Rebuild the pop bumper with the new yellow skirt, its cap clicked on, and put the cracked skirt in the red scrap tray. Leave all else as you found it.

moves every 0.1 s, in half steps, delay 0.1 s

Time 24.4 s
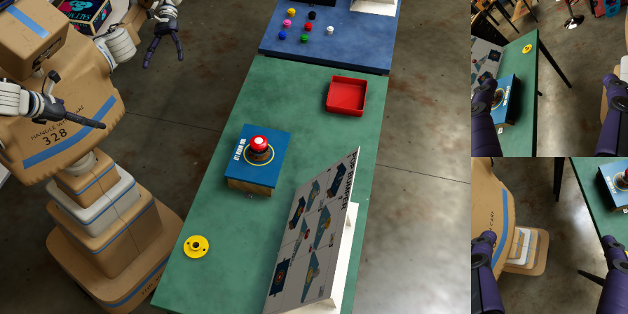C553 R390716450534577553582503443126t500426646i500574647e309686401 L431745532490543410414542530126t500575646i500426647e403755623

R497498500 L497498500
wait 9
B502503500
B506512500
B512524499
B518534498
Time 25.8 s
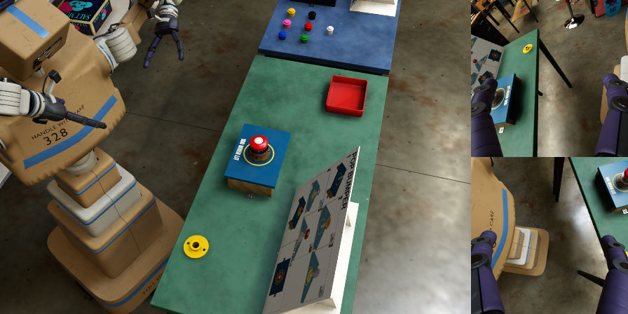C553 R391716450534577554582503443126t500426646i500574647e311686402 L433745533490544410415543530126t500575646i500426647e405755624

B522543498
R501498501 L501498501 B526551498
B528555498
B529556498
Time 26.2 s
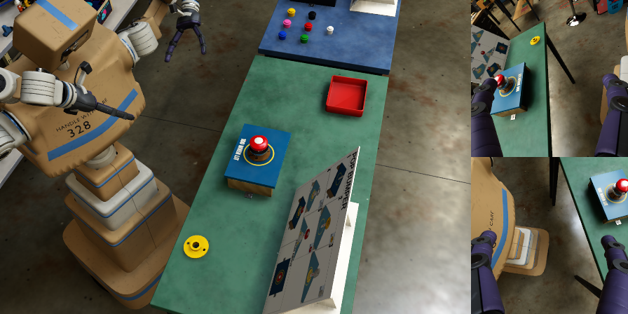C553 R413716459534577553582503443126t500426646i500574647e335686413 L455745541490543411415542530126t500575646i500426647e431755634

B528554498
B526550498
B524545498
B519536498
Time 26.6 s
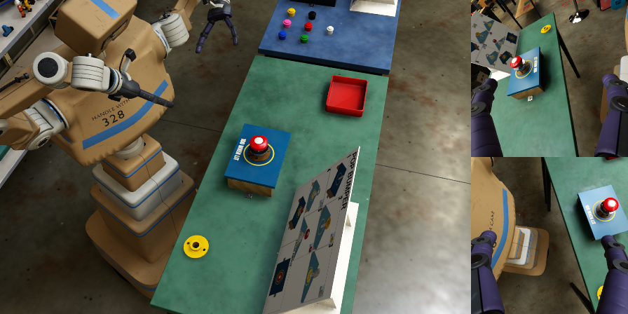C553 R434716467534577553581503442126t500426646i500574647e352686420 L477745549489543411415542531126t500575646i500426647e449755640

B512524499
B506512500
hold
hold
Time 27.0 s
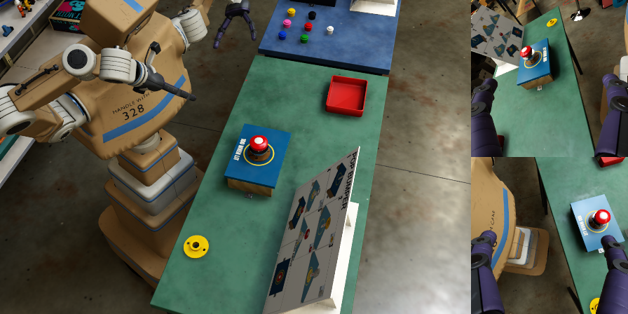C553 R446716472535578553581503442126t500426646i500574647e363686424 L488745553489543411415542531126t500575646i500426647e461756645

hold
hold
hold
hold
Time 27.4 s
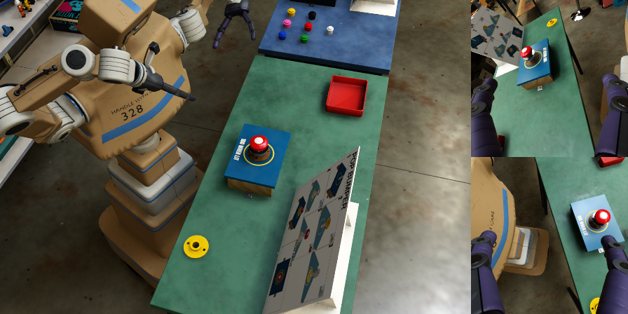C553 R446716472535577553581503442126t500426646i500574647e364686424 L488745553489543411415542531126t500575646i500426647e461755645

hold
R501500499503506503500t500508500i500492500 L502498496500502494500t500492500i500509500
R508502500505514506500t500512500i500488500 L507498493499504490500t500488500i500512500
R520508501509526513500t500511500i500489500 L512498489501508486500t500489500i500511500
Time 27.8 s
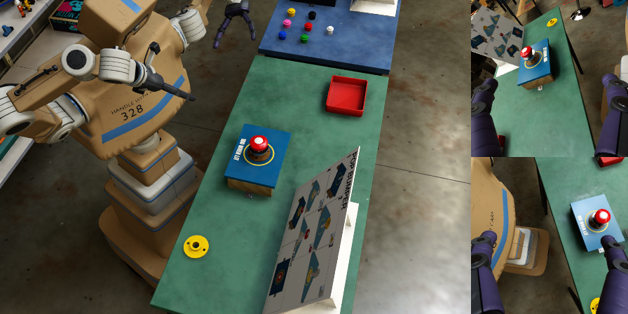C553 R446716472535577553580504441126t500428646i500571647e364686424 L488745553489544411416544532126t500572646i500429647e462755645

R530512500514536517500t500508499i500490499 L515498484501510480500t500492500i500511500
R537514499518546522500t500506500i500489500 L519500479500512473500t500494500i500511500
R538518497520552525500t500505500i500489500 L524500475500516467500t500495500i500511500
R538518497522554523500t500506500i500488500 L526502473503518465500t500494500i500511500
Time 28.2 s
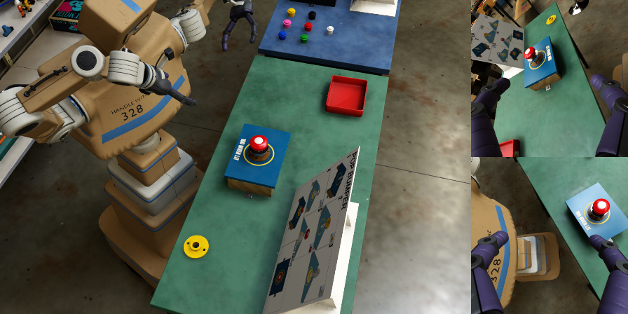C553 R454719471539577551557523421095t500442646i500554647e371687424 L493746549489545412428557539095t500558646i500446647e469750644

R538518497520552522500t500507500i500490500 L527504470503518465500t500493500i500511496
R537520499520552522500t500508500i500496500 L525506468503518462500t500492500i500511492
R537522499522552523500t500508500i500497500 L525508466503520462500t500492500i500513485
R535522497523552522500t500508500i500498500 L524508467504520463500t500492497i500510488
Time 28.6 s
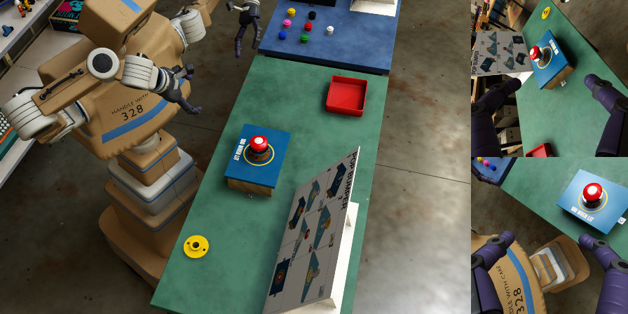C553 R462724471543577547523541412078t500450646i500544647e376689424 L499747543489550414449571548074t500550646i500459643e477746641

R533522497523552522500t500503500i500487499 L522510468506520462500t500492493i500503493
R531522498525552521500i500499500 L520510468506520462500t500492490i500502497
R531524498525552521500t500504500i500496500 L518512467506520462500t500490488
R531524498525552521500t500502500i500505500 L518512467507522463500t500491495i500504498
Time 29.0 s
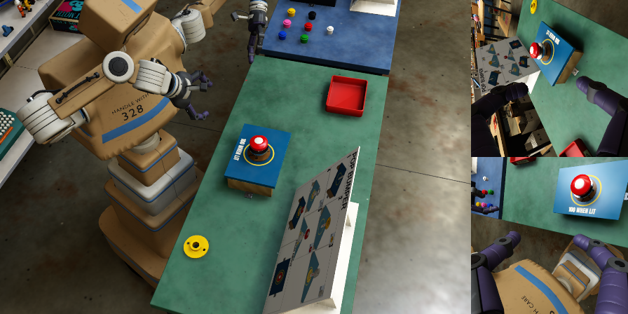C553 R470729470548577543481557420065t500456646i500537646e383692424 L505750536490556418478579557054t500539640i500468631e488742636

R531526498525554521500 L517514468507522463500t500491501i500514495
R528526498523552519500 L517514471508522465500t500503502i500500501
R526526498525552518500 L514514471508522465500t500501495i500496502
R524526499525552518500 L512514469508522465500t500501495
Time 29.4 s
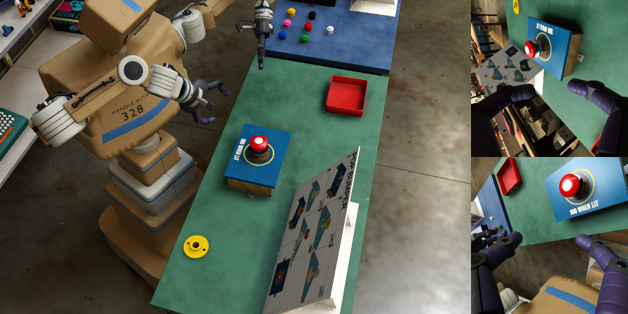C553 R478735470551577538444563446067t500458646i500541647e390695424 L509754530492563422509578562037t500530636i500477628e498739628

R524526499526552519500 L511514471510524466500
R523528498528554518500 L512514472510524466500t500499499
R521528499526552517500 L511516474510524466500
R520528501526552517500 L508516473511524465500t500500499e529486454
